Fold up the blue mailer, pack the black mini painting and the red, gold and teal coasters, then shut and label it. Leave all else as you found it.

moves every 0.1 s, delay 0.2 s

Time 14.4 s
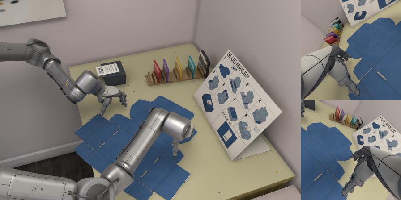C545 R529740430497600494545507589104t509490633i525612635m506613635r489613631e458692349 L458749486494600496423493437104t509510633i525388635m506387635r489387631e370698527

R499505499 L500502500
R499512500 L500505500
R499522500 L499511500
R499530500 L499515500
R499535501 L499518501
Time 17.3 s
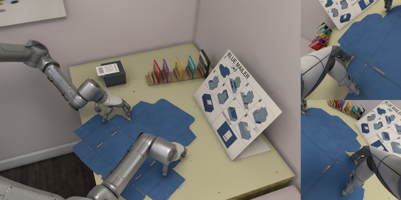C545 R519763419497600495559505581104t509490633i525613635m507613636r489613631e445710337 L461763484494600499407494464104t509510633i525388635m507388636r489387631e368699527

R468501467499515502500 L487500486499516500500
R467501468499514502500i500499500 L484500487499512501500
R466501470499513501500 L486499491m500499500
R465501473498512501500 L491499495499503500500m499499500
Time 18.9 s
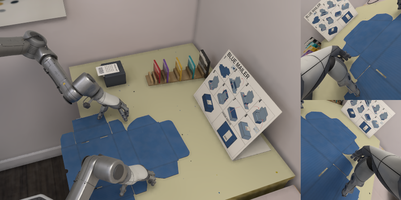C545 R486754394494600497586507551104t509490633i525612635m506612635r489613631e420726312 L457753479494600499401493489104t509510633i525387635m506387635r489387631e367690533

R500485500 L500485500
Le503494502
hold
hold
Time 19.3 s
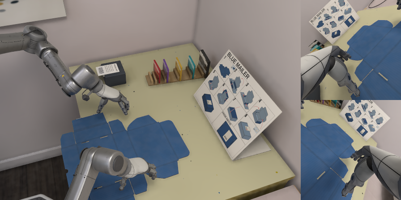C545 R486747394494600496586507551104t509490633i525613635m507612635r489613631e423724313 L458746479493600499401493489104t509510633i525387635m506387635r489387631e368686535

hold
hold
hold
L498500500
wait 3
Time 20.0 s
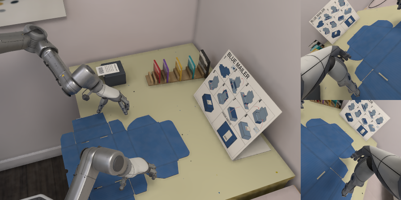C545 R486747394494600496586507551104t509490633i525613635m507612635r489613631e423724313 L458746479493600499401493489104t509510633i525387635m506387635r489387631e368686535

B496500500
B483500500
B467500501
B455501501
B453501501
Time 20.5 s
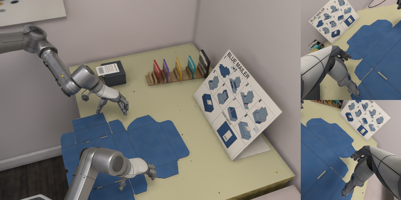C545 R484748393493600496586508551104t509490633i525613635m507612635r489613631e416725311 L455747478493600499401493489104t509510633i525387635m506387635r489387631e361686533

B458501501
B472500501
L506503501 B489500500
hold
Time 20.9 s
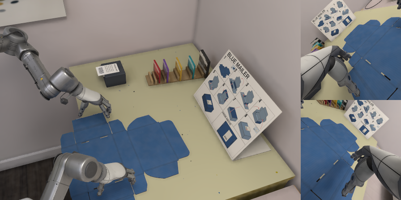C545 R465746387494600497586507551104t509490633i525613635m507612635r489613631e403724307 L436746473494600500401494489104t509510633i525387635m506387635r489387631e347686529

hold
hold
hold
hold
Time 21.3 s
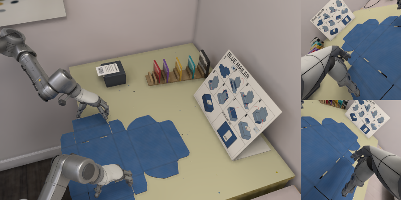C545 R465748387493600496586508551104t509490633i525613635m507612635r489613631e401724306 L436747473493600499401493489104t509510633i525387635m506387635r489387631e345686528

hold
hold
hold
hold
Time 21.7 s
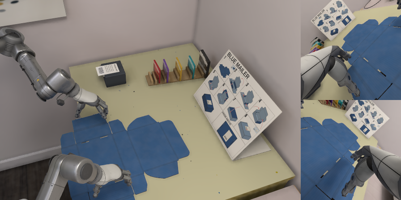C545 R464747387494600496586507551104t509490633i525613635m507612635r489613631e400724306 L434746472493600499401493489104t509510633i525387635m506387635r489387631e345686528

R496499502t500503501i500497501m500499500r500499500 L501498500498498500500
R494500505501500499500t501506501i500493501m500496500r500496500 L504497501496495501500
R491502510501500498500t501509501i500490501m500492500r500492500 L508496503493491503500
R488504513501500498500t502510500i500490500m500490500r500490500 L511495505490488504500
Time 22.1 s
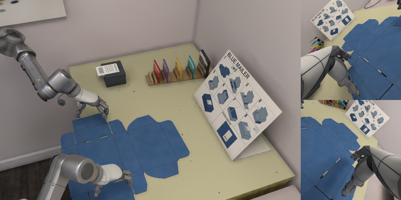C545 R463747388494600496586507551104t509491633i525611635m507612635r489613631e400725306 L435746472493600497401493487104t509510633i525387635m506387635r489387631e345686528

R486505515502500497500t501508499i500496499m500489500r500489500 L513495505488487504500
R486504516502499497500t500507500i500497500m500497500r500494500 L514494505488486504500
R485504517502499497500t500499500i501500500m500499500r500499500 L514494505488485504500
R485504517502500497500t500501500i500497500m500498500r500499500 L514494505488484504500
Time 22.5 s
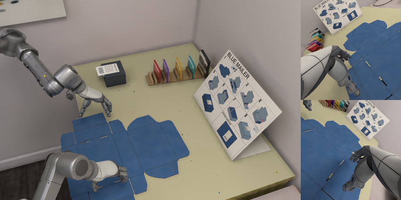C545 R459749393497600499586503551081t511503634i525600635m507600635r489601631e396728310 L440745474489598481405484472104t509510633i525387635m506387635r489387631e348686527

R485505517502500497500t501513500i500493500m500495500 L514494506488485504500
R485504517502499497500t500501500i499500500m500499500 L514494505488485504500
R485504517502499497500i500501500m500499500r500499500 L514494505487485504500
R485504517502500497500i500502500m500501500 L513495505487485505500
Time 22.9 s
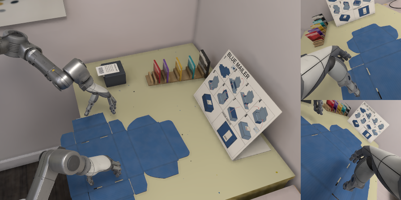C545 R453751401502600501586498552071t512509634i525596636m507597635r489599631e392731314 L446742475489592462415471456104t509510633i525387635m506387635r489387631e351686525

R485505516502500497500 L513495505488485505500
R485505517502499497500 L513495505488485504500e509500496
R485504516502499497500 L513495504488485504500
R485504517502500497500 L513494505488485504500
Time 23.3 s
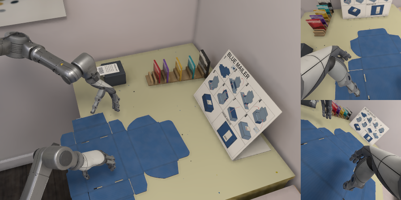C545 R448753409506600504585493552077t511504634i525598636m507598635r489599631e388734318 L453740477493582443428456446104t509510633i525387635m506387635r489387631e353687524

R486504516502500497500 L512495504488485504500
R485505517502499497500 L513495504488485504500
R485505516502499497500e493503508 L513495504488485505500
R485505516502500498500 L512495504488485505500
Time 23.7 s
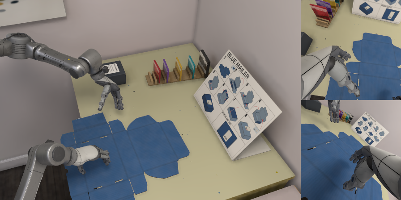C545 R443754415510599506584488552078t511504634i525598636m507598635r489599631e384736322 L458738478501572430442443441104t509510633i525387635m506387635r489387631e355687523

R486504516502500498500 L512495503488485504500
R485504516503500497500 L512496503488485504500
R486505516502499497500 L512495504488485504500
R488506514502499497500e500500504 L512496503488485504500
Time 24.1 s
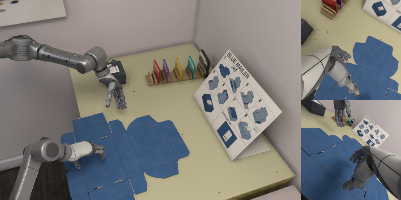C545 R436757424514599509584483552078t511504634i525598636m507598635r489599631e379738327 L465736480514557419462428443104t509510633i525387635m506387635r489387631e358689520

R490508509503500497500e501500499 L511501502489487504500
R493511504504500495500e495501495 L509507502491489503500
R495512500505500492500 L505518500494493502500
R495511497507500489500 L502526500496496501500
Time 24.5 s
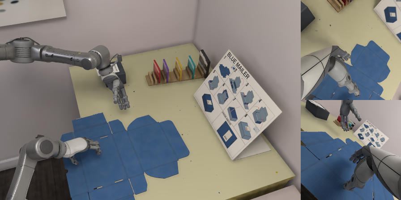C545 R432760429519597512582478552078t511504634i525598636m507598635r489599631e377739327 L470736482528544414477416450104t509510633i525387635m506387635r489387631e360692517

R496511496508500489500t500501500 L501528498497498500500
R497508497507500491500 L503523496497499499500
R498505498504500494500 L509514490495499497500
L514506484493500496500
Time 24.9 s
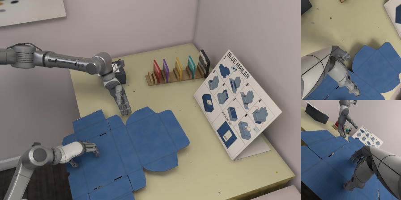C545 R431764429532592520578462549077t511504634i525598636m507598635r489598631e370740322 L472746481532538413481413455104t509510633i525387635m506387635r489387631e361697513

L517501477492500497500
L518499473493500497500
L515498473495500498500
R500500499500500500500 L511498478497500498500
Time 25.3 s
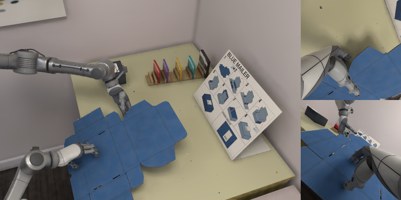C545 R431765429536591522577458548077t511505634i525598636m507598635r489598631e368741322 L478748474533527410477409464104t509510633i525387635m506387635r489387631e366700506

R501500499498500503500 L506499486498499499500
R502500500497500506500t500499500 L502499493
R503500501495500509500
R503500502493500511500e521496512
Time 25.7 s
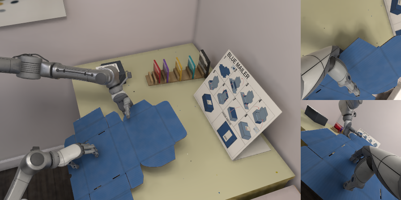C545 R431765429533592521578461549077t511505634i525598636m507598635r489598631e370740323 L482748467534522409475408468104t509510633i525387635m506387635r489387631e369701502

R503500502491500512500e530493513
R503500502491500513500m500500501
R503501501491499514500
R503502500491499515500e529490515
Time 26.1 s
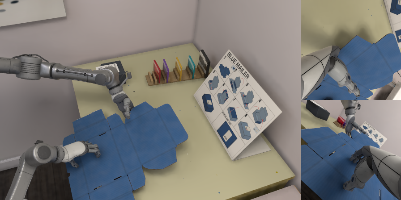C545 R432765429519598511583478552078t511504634i525598636m506597634r489598631e379738328 L482748466534522409476408468104t509510633i525387635m506387635r489387631e369701502

R502505499492500513500e533488509
R503508498493500511500m501502502e526490507
R503510497494500508500
R502511496496500506500m501502502
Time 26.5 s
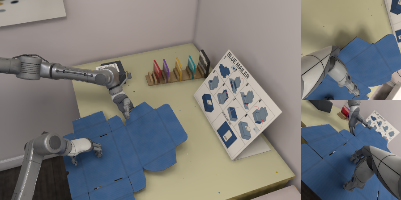C545 R432764430504600503584495553077t511504634i525598635m506597634r489598631e388735331 L482748466534522409476408469104t509510633i525387635m506387635r489387631e369702502

Rm500503502
Li500501500
Rm500504503
Rm499505503
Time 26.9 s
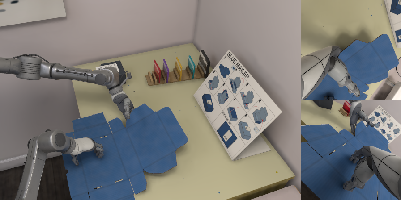C545 R433764430499600500584501554077t511504634i526597635m507596634r489598631e391734332 L482748466534522409475408469104t509510633i525387635m506387635r489387631e369702502

Le502496502
Ri499500500m499506503 L498498499502501498500
L495496497504502495500
Ri499501500m499507503 L490495495507503490500i500501501
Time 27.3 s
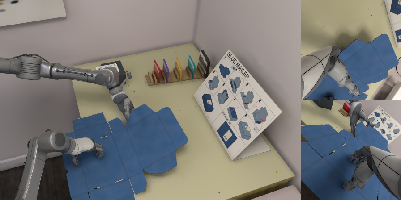C545 R433764430499600500584501554076t511504634i525597636m507595635r489598631e391734333 L482748466534522409475408469104t509510633i525388635m506387635r489387631e369701503

Ri499501500m499508503 L487493494509504487500
L484492492510505485500
Rm499509503 L483492492510505484500
L483492491509505483500i500501500
